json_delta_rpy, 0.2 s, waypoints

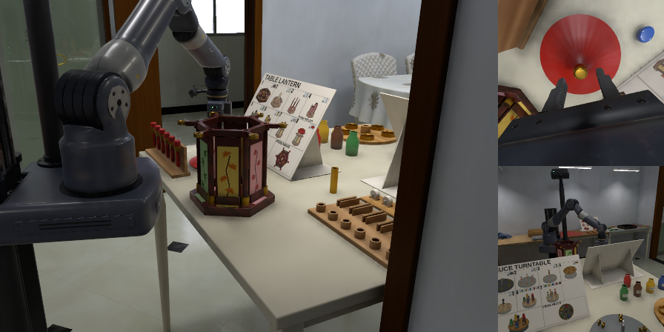R 348 503 97, 0 0 -100, 25 97 0, 52. Base. Camera 216 -892 483, 16 93 -33, 99 -16 1

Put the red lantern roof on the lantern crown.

{"arm": {"position": {"x": -1.3, "y": -0.8, "z": -26.2}, "rotation": {"roll": 0.2, "pitch": -0.1, "yaw": 0.0}}, "base": {"forward": 0.2, "left": -0.2, "turn_left": 0.0}}
